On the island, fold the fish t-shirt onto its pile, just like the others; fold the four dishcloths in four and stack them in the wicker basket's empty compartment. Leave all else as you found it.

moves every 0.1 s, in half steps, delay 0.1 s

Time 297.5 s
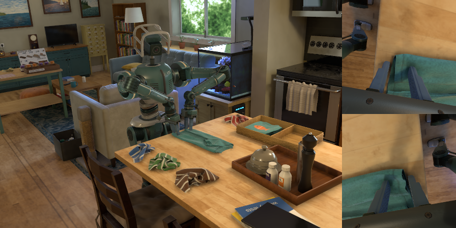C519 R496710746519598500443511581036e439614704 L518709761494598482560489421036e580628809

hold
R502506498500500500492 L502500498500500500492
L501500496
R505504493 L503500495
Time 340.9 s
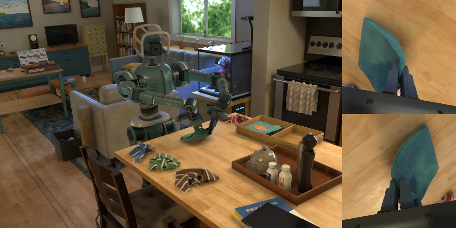C519 R527690704519590540462469587006e446629703 L549690720461592501569530434007e570635793

R495478507502478481500 L493478507487518505500
R493478505500478482500 L495480507485518507500
R493476507500480482500 L495478507487516507500
R490470512499488484500 L491470514488508502500
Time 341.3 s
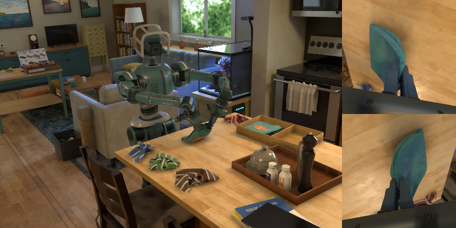C519 R526685705525586544445475580006e441629702 L548686721457590497558525423007e573634798

R487462517498496488500 L485462519488502500500
R485456519496500491500 L486458521490500500500
R484458522496502491500 L485456519490500500500
R483458520496502491500e460474496 L485458519490500500500e517476533
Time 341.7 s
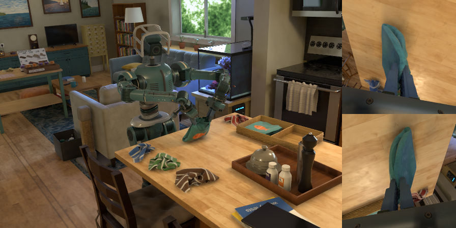C519 R523677709531585542442482580006e432626700 L545677725457590489558518420007e578631805

R483458520496500491500e465472499 L485458519490498500500
R483460520496500491500 L486456521489498498500
R483460520496500491500 L486458521489500498500
R485458519496500493500 L485458519492500500500
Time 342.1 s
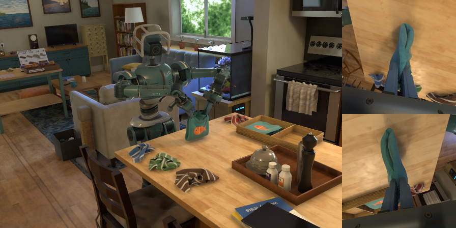C519 R519667714538584539441489580006e424621700 L541667730458589482559511420007e581626812

R485460519497500494500 L485460519494500499500
R485462519497500496500 L485460519495500497500
R484460522497500496500 L485460519495500497500
R483460520497500494500 L485460519496502499500e504476520
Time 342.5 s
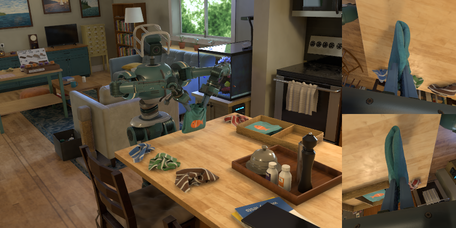C519 R516658718541583537441493581006e418617700 L538659734460589478559507420007e583623816

R485460519497500494500 L485460519496502499500
R485460519497500496500 L483460520495500497500
R485462519497498496500e483478507 L484460522495500497500
R483462520497498494500 L486460521496500499500
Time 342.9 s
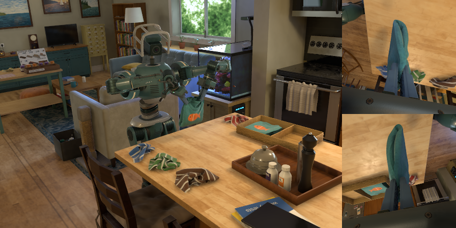C519 R513649723544583535441497581006e414613702 L535650739461589475559503419007e583618820

R485464519497500494500 L487462519496500499500
R492478512 L492476510
R496492503
hold
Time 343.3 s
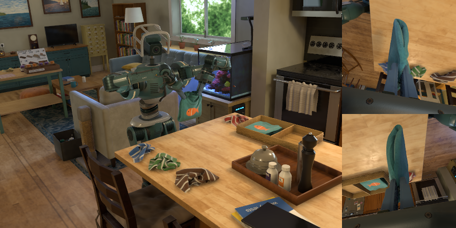C519 R511644725546582534441500581006e411611702 L533644741462588473559501419007e583616822

L500502500
hold
hold
hold
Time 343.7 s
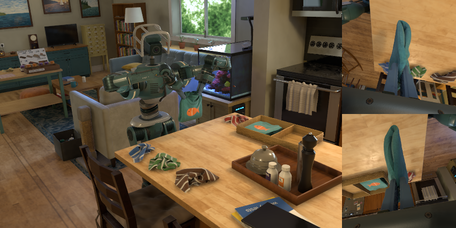C519 R511644725546582534441500581006e411611702 L533645741462588473559501419007e583616822

hold
hold
hold
hold
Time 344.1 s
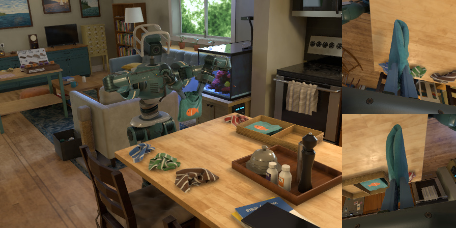C519 R511644725546582534441500581006e411611702 L533645741462588473559501419007e583616822

hold
hold
hold
hold
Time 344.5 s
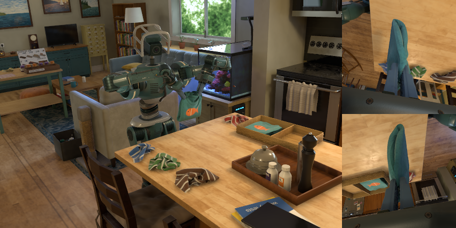C519 R511644725546582534441500581006e411611702 L533645741462588473559501419007e583616822

hold
hold
hold
hold
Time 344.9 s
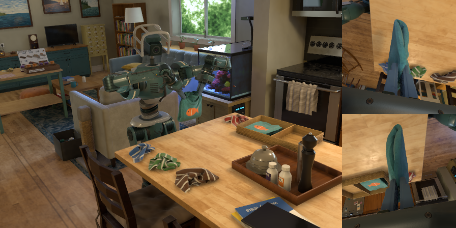C519 R511644725546582534441500581006e411611702 L533645741462588473559501419007e583616822

hold
hold
hold
hold
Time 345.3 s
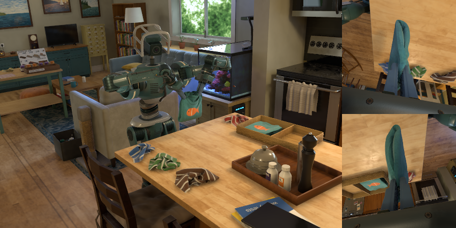C519 R511644725546582534441500581006e411611702 L533645741462588473559501419007e583616822

hold
hold
R498498498 L502498502
R495498497 L505498503
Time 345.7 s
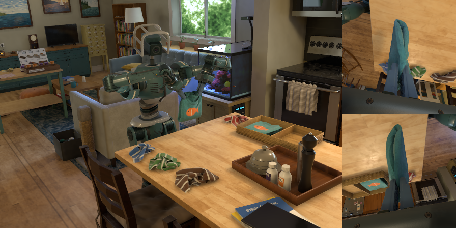C519 R510644725546582534441500581006e411611702 L533645741462588473559501419007e583616822

R495498497 L507498503
R495498497 L505498503
L503498504
L502498502500500498500
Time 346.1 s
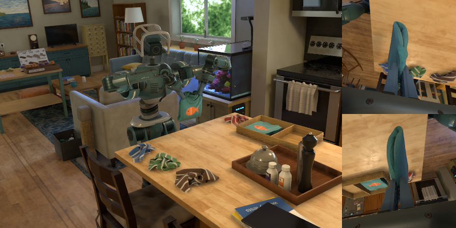C519 R510644724546582534441500581006e410611703 L534644742462588473559501419007e584616823

hold
hold
hold
hold
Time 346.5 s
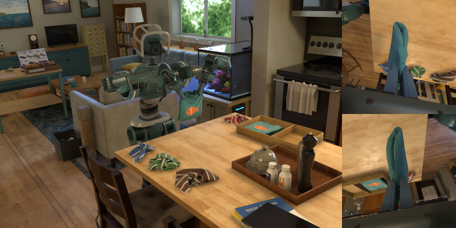C519 R510644724546582534441500581006e410611703 L534644742462589473559500419007e583616823

hold
B499502498
B497505496
B496508494
L500500502 B495510492
B494512489
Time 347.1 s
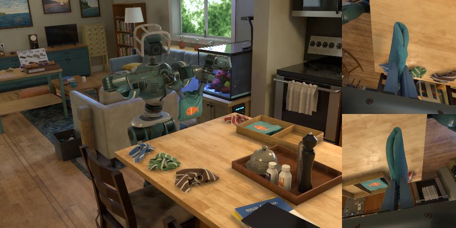C519 R509644726547582533442500582006e410611706 L534644744462589473558500418007e585616824

B493514487
B492516486
B491518485
B490520483
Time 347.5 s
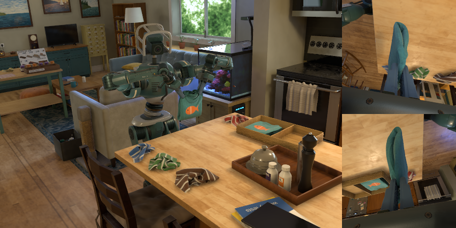C519 R509644731548582531445500584006e409611716 L534644747461589475555500416007e589616825

B489522480
B488524479
B487526477
B486528476
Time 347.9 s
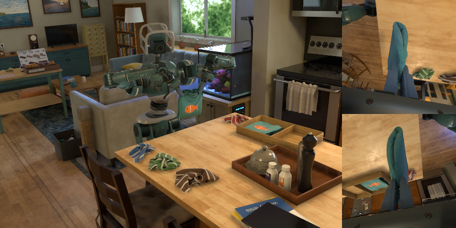C519 R509644738550582528451500587006e407611730 L535644752459589477549500413007e594616827

B486530475
B485531473
B484533471
B484534470
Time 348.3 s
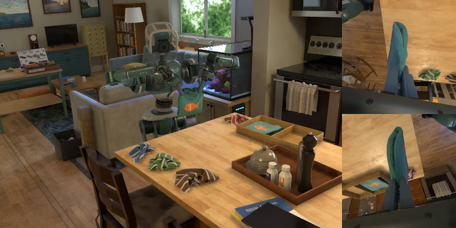C519 R509644747552582524458500591006e407611748 L536644759458589481542500409007e602616829

B483535470
B482536469
B482537468
B482538468
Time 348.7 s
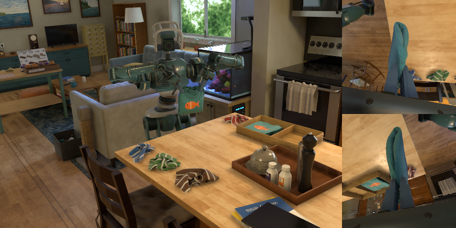C519 R510644758554582519467500594006e409611768 L538644768456589485533500406007e610616831

B482539467
B481539466
B481540466
B481540466
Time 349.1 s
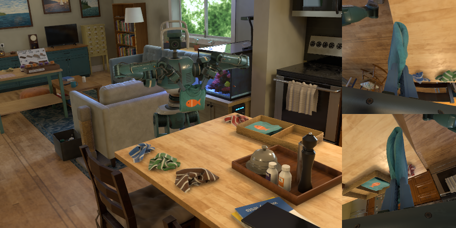C519 R513644770556582514477500597006e413611791 L542644776455589489523500403007e620616832

B481540465
B481540465
B481540466
B481540466
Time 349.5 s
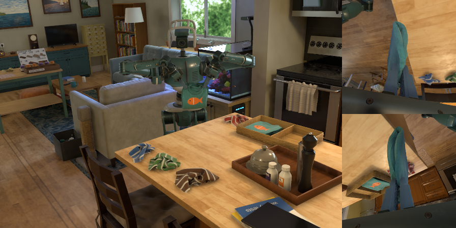C519 R517644781557582507487500599006e420611813 L546644785454589494513500401007e630616831

B481539466
L500500500 B482538467
B482537468
B482537468
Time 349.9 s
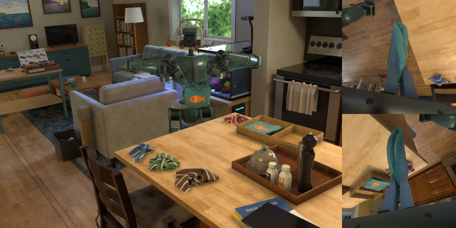C519 R522644792557582501498500600006e429611833 L552644793454589499502500400007e640616830

B483536469
B483535470
B484534471
B484533472
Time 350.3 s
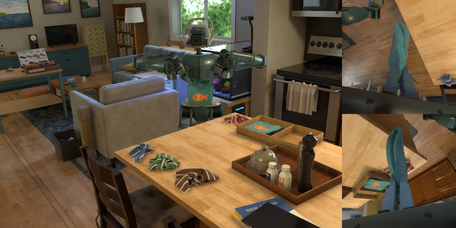C519 R527644802557582496507500600006e439611851 L557644799454589504493500400007e648616828

B485531473
B486529474
B486527476
B487526478
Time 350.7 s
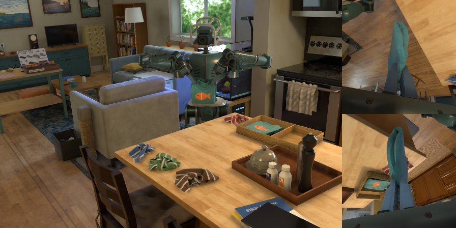C519 R533644809557582491515500599006e448611866 L562644805454589507485500401007e655616826

B488524479
B489522481
B490520483
B491518484
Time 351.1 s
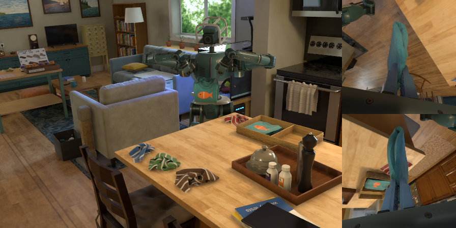C519 R537644815556582488522500598006e456611876 L567644808455589510478500402007e660616824

B492516486
B494514488
B495511490
B495509492
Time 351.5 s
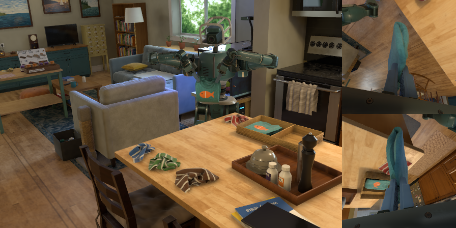C519 R540644818555582485526500597006e461611882 L569644810455589512474500403007e663616822

B496507495
B498504496
B499502498
B499502499
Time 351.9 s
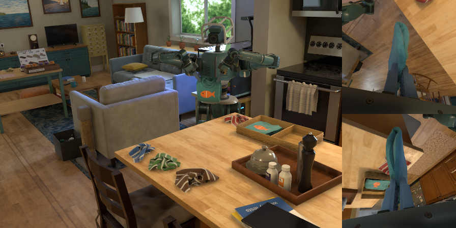C519 R542644820555582485527500596006e463611884 L571644811455588513473500404007e665616822

B499504497
B498508494
B497512492
B496516489
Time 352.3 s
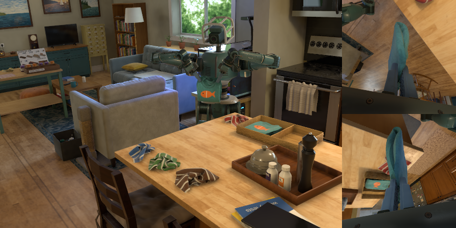C519 R543644820555582484528500596006e466611886 L572644811456589513472500404007e666616821

B496519486
B495522484
B494525482
B493528480
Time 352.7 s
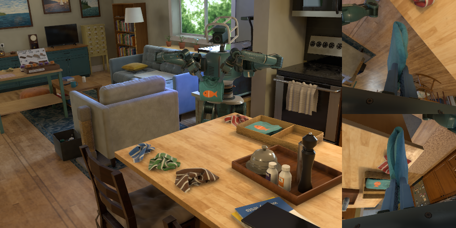C519 R547644822554582482532500595006e474611892 L576644812456589515468500405007e671616816

B493531479
B493533477
B492534476
B492536474
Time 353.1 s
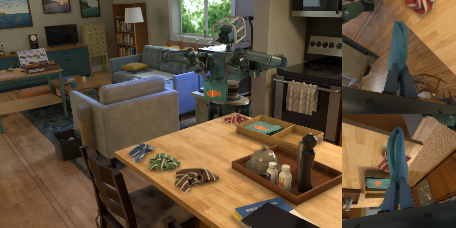C519 R555644824553582478539500592006e487611899 L583644812457589518461500408007e679616810

B492537474
B491537474
B491537473
B492538473
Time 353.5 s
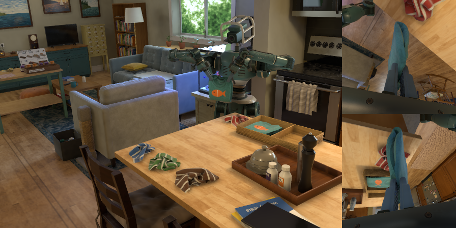C519 R565644825551582474546500589006e503611906 L591644811459589522454500411007e686616801

B492538473
B492536474
B492535475
B492533477
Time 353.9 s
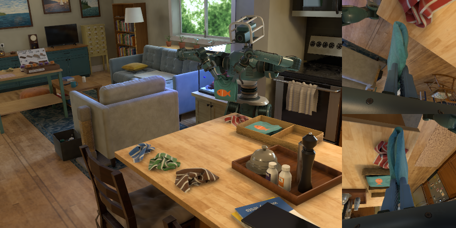C519 R574644826548582470553500585006e519611911 L599644810461589525447500415007e693616792

B493532478
B493529480
B494526481
B495523483
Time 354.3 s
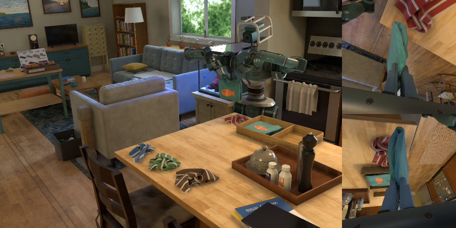C519 R582644826546582466559500581006e532611915 L606644808463589528441500419007e698616785

B495521485
B495517488
B497513491
B498510493
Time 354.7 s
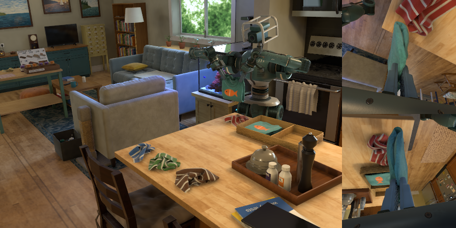C519 R587644826545582464562500578006e540611916 L610644807464588529438500422007e701616780

B499506495
hold
B500502500
B500504499
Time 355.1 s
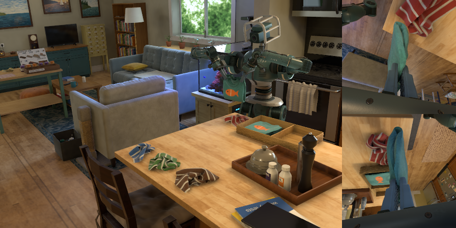C519 R587644826544582464563500578006e541611917 L611644807464589530437500423007e701616779

B501508498
B501511497
B502514496
B503516495
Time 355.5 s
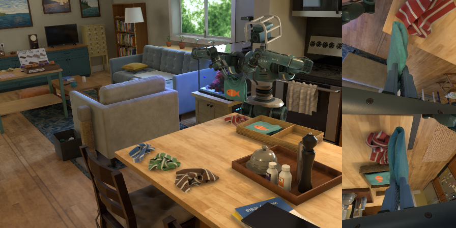C519 R590644824544582464564500577006e545611915 L613644805464589530436500423007e703616776

B503519494
B503522493
B503524493
B504526492
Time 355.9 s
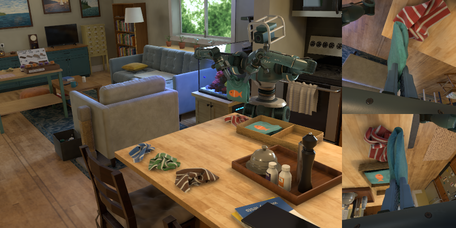C519 R594644819544582463565500576006e552611910 L617644799465589530435500424007e707616768

B504529491
B505531491
B505533490
B505534490
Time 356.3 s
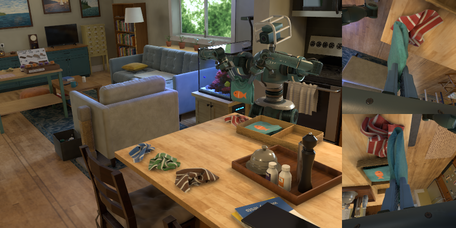C519 R601644811543582462567500574006e561611903 L623644791466589531433500426007e713616757

B505535489
B506536489
B506537489
B506538489
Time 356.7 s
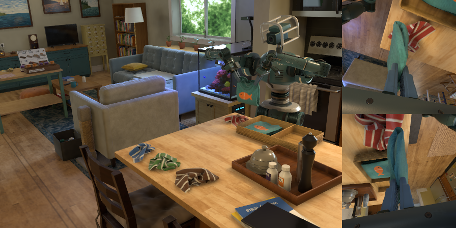C519 R609644802541582460570500572006e572611895 L630644781467589533430500428007e719616743

B506539488
B506538488
B505538488
B505538489
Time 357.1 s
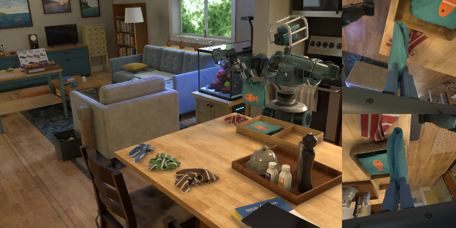C519 R617644791540582459572500569006e584611885 L637644769468589534428500431007e724616729

B506538489
B506537489
B505536489
B505534489
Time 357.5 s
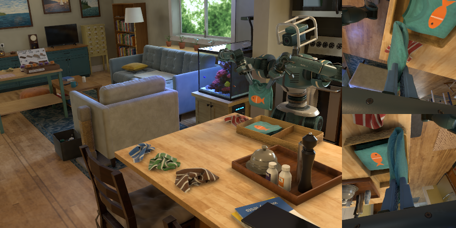C519 R624644780538582457575500567006e594611876 L644644757469589535425500433007e730616714

B505533490
B505532490
B505530491
B504527492
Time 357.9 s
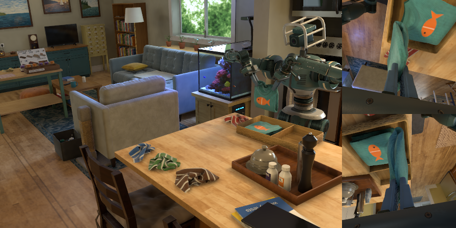C519 R630644771537582456577500564006e603611867 L650644747470589536423500436007e734616702

B503525493
B503523493
B503520494
B503517495
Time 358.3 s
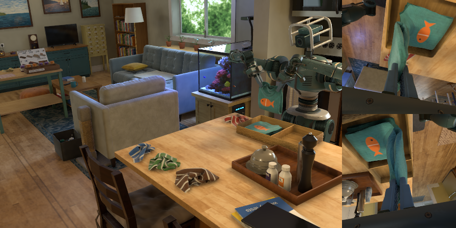C519 R635644763536582455578500562006e610611861 L654644740471589536422500438007e737616693

B502514495
B502512496
B501509497
B501506498
